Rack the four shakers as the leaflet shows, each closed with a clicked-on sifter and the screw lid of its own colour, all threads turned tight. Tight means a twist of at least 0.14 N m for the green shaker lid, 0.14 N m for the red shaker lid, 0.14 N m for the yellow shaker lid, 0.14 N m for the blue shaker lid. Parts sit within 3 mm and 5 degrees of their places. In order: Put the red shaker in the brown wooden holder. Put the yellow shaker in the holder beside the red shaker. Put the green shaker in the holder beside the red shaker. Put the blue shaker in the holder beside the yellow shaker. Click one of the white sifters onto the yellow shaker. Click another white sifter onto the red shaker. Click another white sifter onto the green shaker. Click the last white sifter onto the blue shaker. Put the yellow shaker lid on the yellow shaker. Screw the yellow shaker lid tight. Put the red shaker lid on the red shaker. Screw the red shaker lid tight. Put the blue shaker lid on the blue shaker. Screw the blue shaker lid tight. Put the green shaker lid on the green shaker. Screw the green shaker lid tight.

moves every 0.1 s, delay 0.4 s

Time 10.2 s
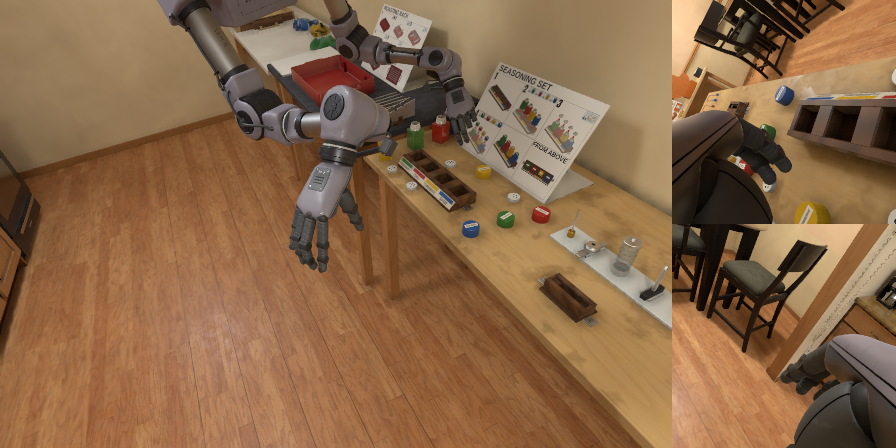C541 R483626375508599489438497422096t515488623i526605624m505606625r484606622l460602603e442601459 L576674543530595495509503600062t515489624i524412626m505413625r489460565l473462559e497613603

L492502553503469499500
L493503550509472497500
L493506542512480496500
L495509534512489497500
L498508520508496498500
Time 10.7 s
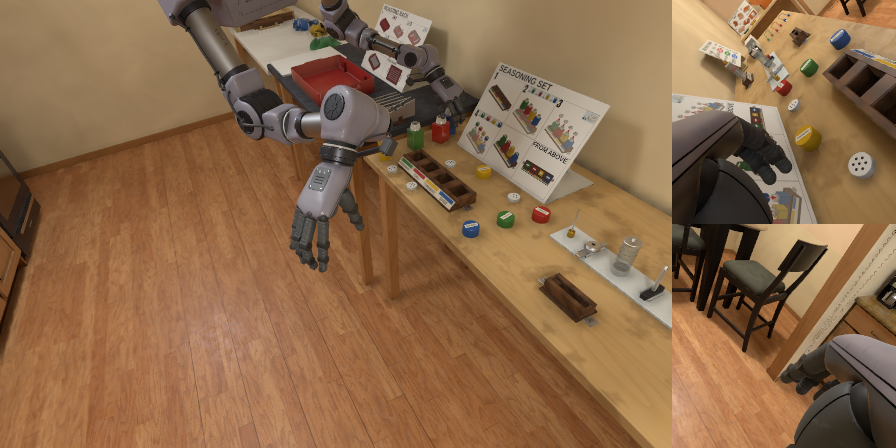C541 R483626375508599489438497422096t515488623i526605624m505606625r484606622l460602603e442601459 L573675573521598499453511588068t515494624i524411626m505412625r489460566l473462560e488603630

L499504508504499499500
L500501501
hold
L500501500t500498500m500502500
L500507500t500494500i500504500m500505500
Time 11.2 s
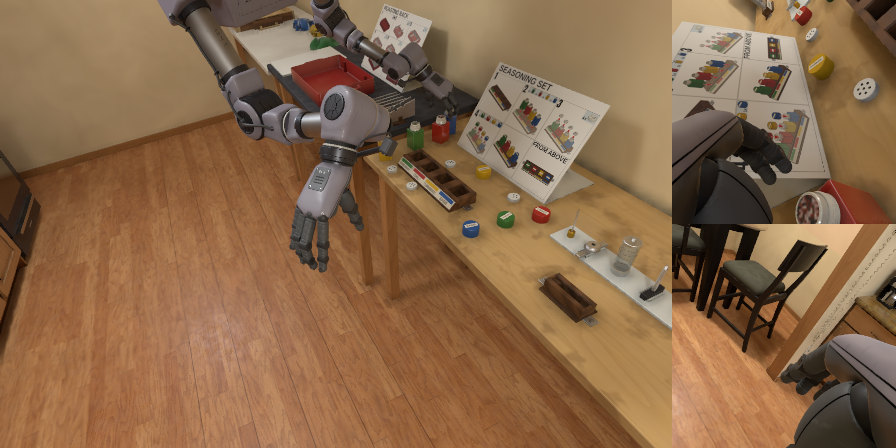C541 R483626375508599489438497422096t515488623i526605624m505606625r484606622l460602603e442601459 L571678590523595520433501575068t515494624i524411626m505412625r489460566l473462560e479601635

L500514499500499500500
L499517498t500495500m500505500
L499518499500499500500t500496500i500504500m500505500
L500517500t500496500i500504500m500505500
L500515500t500496500i500504500m500505500
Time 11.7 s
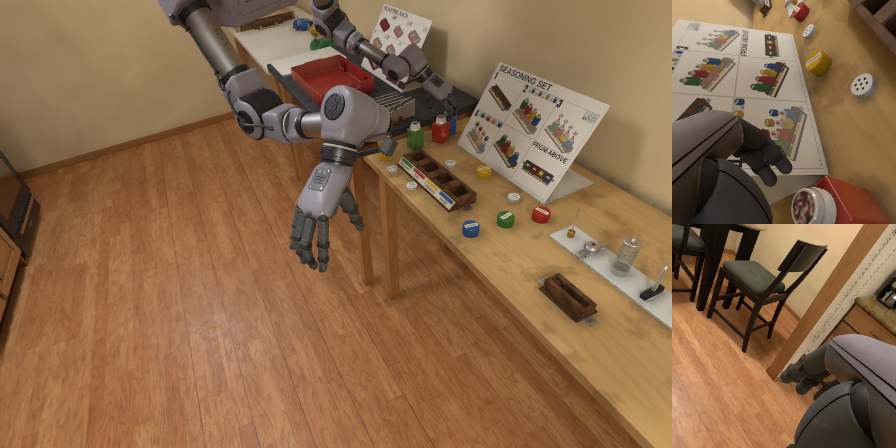C541 R483626375508599489438497422096t515488623i526605624m505606625r484606622l460602603e442601459 L571680591523595521433500574062t515491624i524414626m505415625r489460566l473462560e478602634

L500512500t500496500i500504500m500505500
L500510500t500496500i500505500m500505500
L500507500t500496500i500505500m500505500
L500505500t500501500i499506500m500500499
Li499506500m500499500
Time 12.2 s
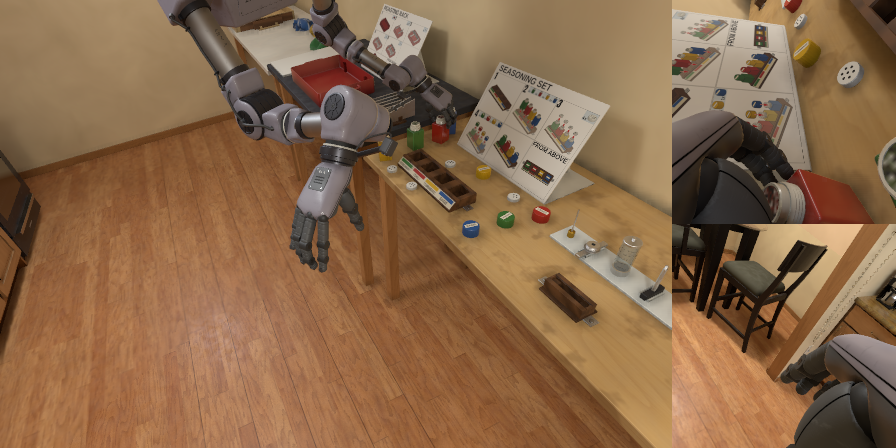C541 R483626375508599489437497422096t515488623i526605624m505606625r484606622l460602603e442601459 L570688590523595521432500574049t515485624i524419626m505422625r489460566l473462560e478606628

Li500503500
Lt501489499i500504499m500505499r500500499l500500499
Lt501479496i499508498m500510497r500500497l500500497
Lt502472493i499513497m500513496
Lt502474494r500500497l500500497
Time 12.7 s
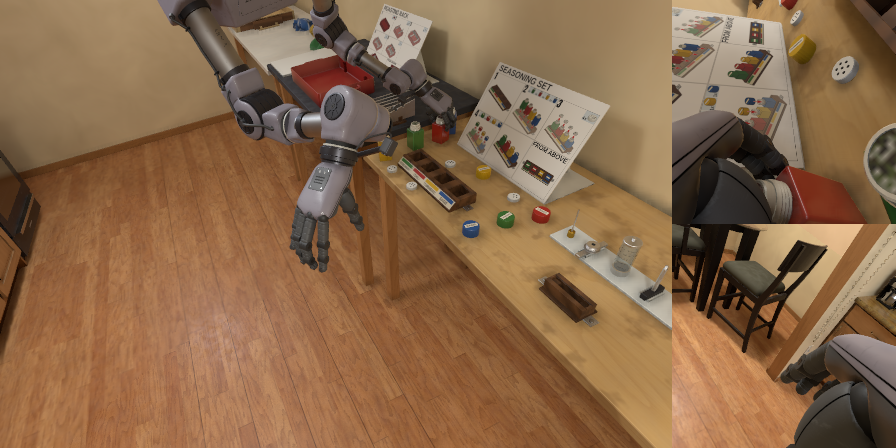C541 R483626375508599489437497422096t515488623i526605624m505606625r484606622l460602603e442601459 L570691590523595521432500574045t515485624i523426626m505424625r489460566l473462560e478607625

L500498499500502500500i499514497m500513497r500500497l500500498
L498487497500511500500l500500498
L497474492500522500500t503474494r500500497l500500498
L493469480500534500500
L488471467500543500500r500499497l500499498
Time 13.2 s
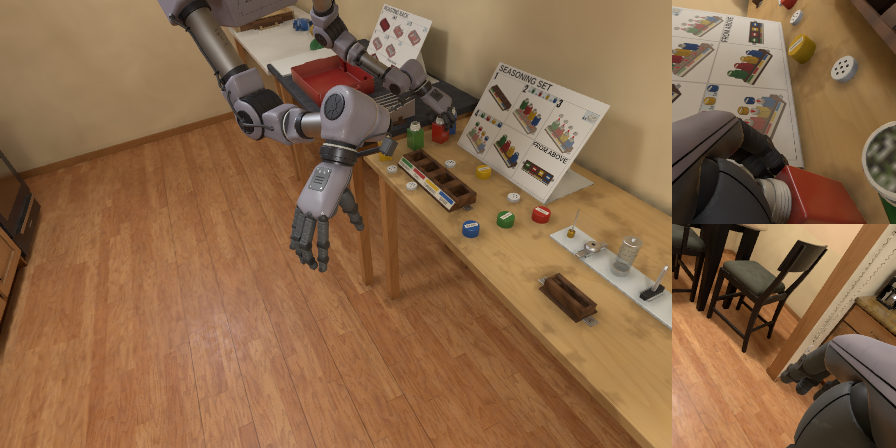C541 R483626375508599489438497422096t515488623i526605624m505606625r484606622l460602603e442601459 L570691590523595521432500574040t515482624i523426625m505426625r489460563l473462556e478607626

L484479459500547501500
L484486456500549501500
L485491454499550501500r500499498l500499498
L485495454499549501500
L486497455499548501500
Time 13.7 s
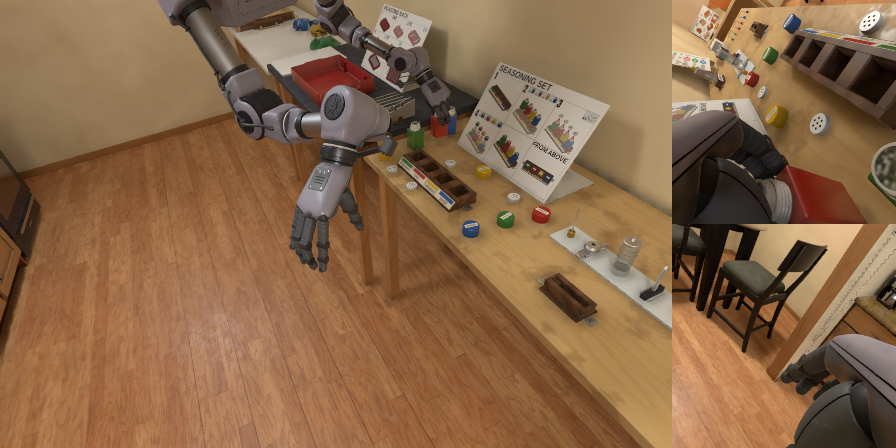C541 R483626375508599489437497422096t515488623i526605624m505606625r484606622l460602603e443601459 L566679580531595508478499598040t515482624i523427625m505426625r488459558l473462553e483600636

L485499452499548501500
L486500452500546501500
L485502452500543501500
L487504456500529501500
L489507464501514501500
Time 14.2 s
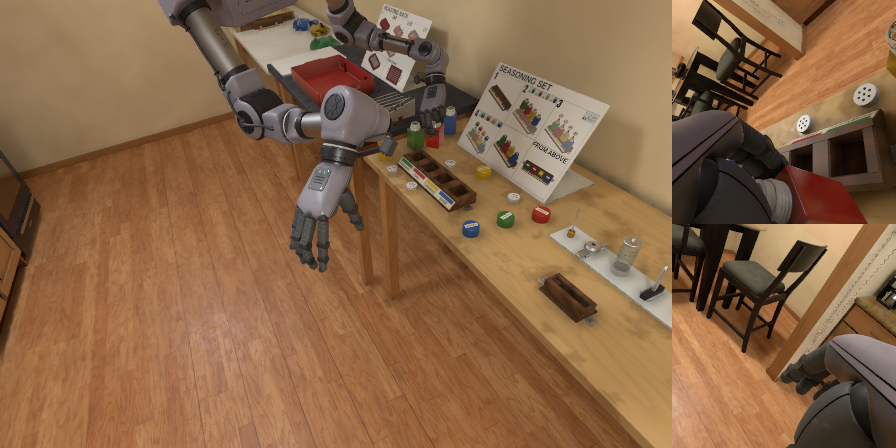C541 R483626375508599489437496422096t515488623i526605624m505606625r484606622l460602603e443601459 L558677556526595481561499579040t515482624i523427625m505426625r488458556l472461551e495606623

L493506480
hold
hold
L500499500
hold
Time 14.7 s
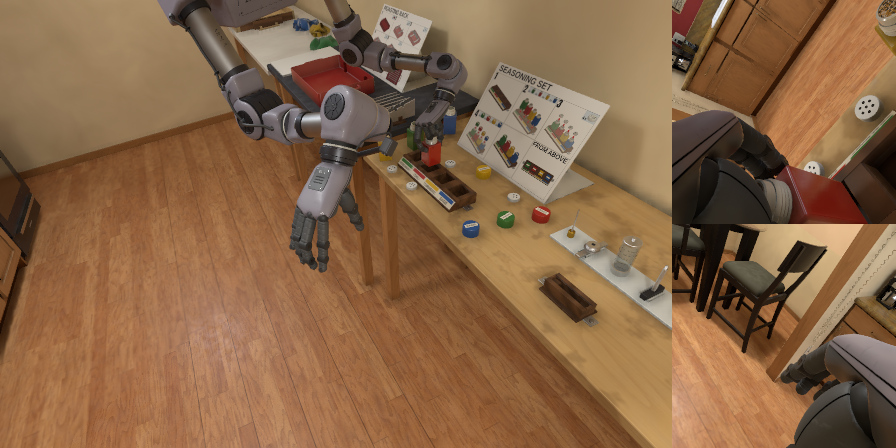C541 R483626375508599489437496422096t515488623i526605624m505606625r484606622l460602603e442601459 L551679535512595471592500539040t515482624i523427625m505426625r488458556l472461551e500614591

L500502500
L500504500500499500500
L500506499
L500508500
L500510500
L500512500
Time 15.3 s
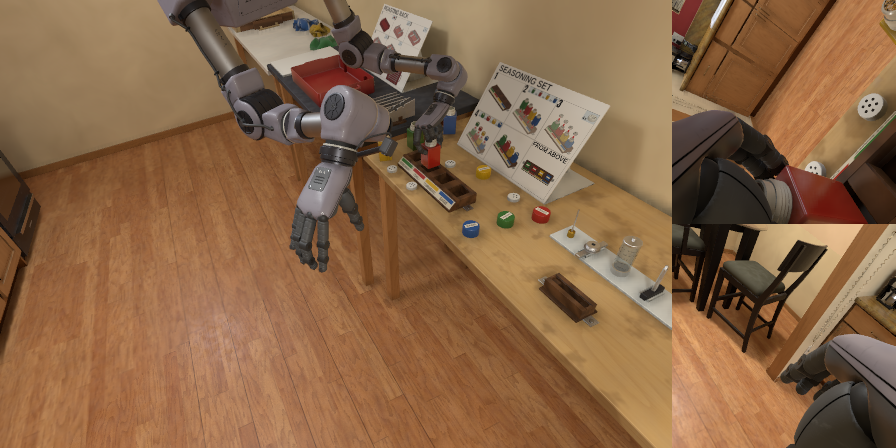C541 R483626375508599489437497422096t515488623i526605624m505606625r484606622l460602603e442601459 L551680534512595471592500539040t515482624i523427625m505426625r488458556l472461551e500614588

L500513500
L500511500
L500509500
L500506500
hold
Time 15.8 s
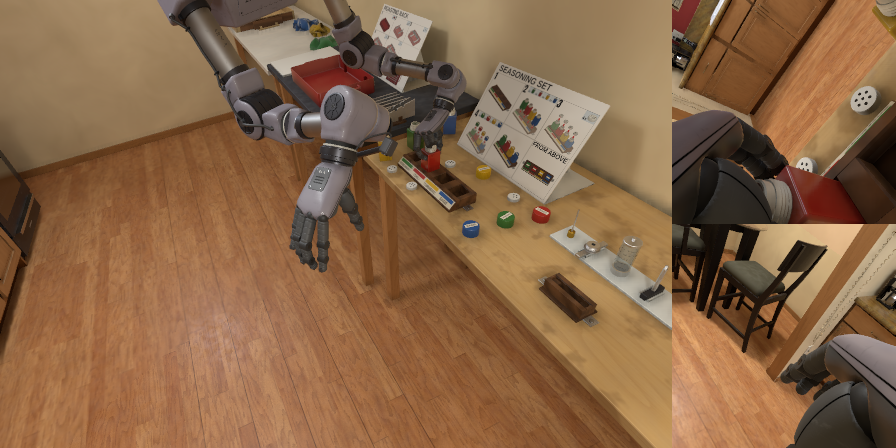C541 R483626375508599489437497422096t515488623i526605624m505606625r484606622l460602603e442601459 L551685534513595471592500540040t515482624i523427625m505426625r488458556l472461551e500614586

hold
L500500500
hold
Lt501480496i499510498m500510497r500499500l500499500
L500499500t500493499i500504499m500503499
Lt500501500i500499500m500499500r500501500l500501500
L500499500r500501500l500501500
Li500499500m500499500
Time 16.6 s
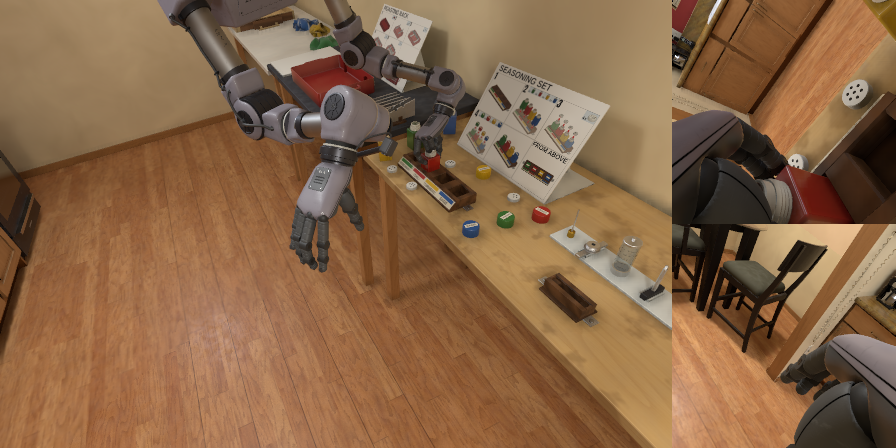C541 R483626375508599489438497422096t515488623i526605624m505606625r484606622l460602603e442601459 L551689534513595472592500539040t515482624i523427625m505426625r488458556l472461551e501614585

Lt500500499i500499500m500499500
Lt500502500i500497500m500497500
Lt500506500i501494500m500494500r500501503l500501502
Lt500510500i501491500m500491500r500501505l500501505
L500491500500495500500t500509500i501490500m500490500r500502506l500500506
L500477500500487500500r500501506l500501505
L493469507502478499500t500502500r500500505l500501503
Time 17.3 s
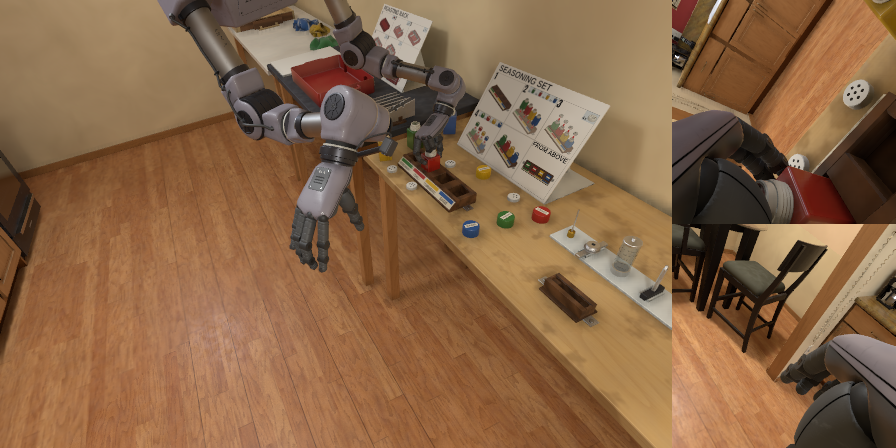C541 R483626375508599489438497422096t515488623i526605624m505606625r484606622l460602603e442601459 L551689534513595472592500539046t515485624i523424626m505423625r488458556l473461551e501614585

L482470516505471497500
L470478527503466499500l500500501
L464489535497464502500r500500501
L463498539493465504500
L462500540492465504500
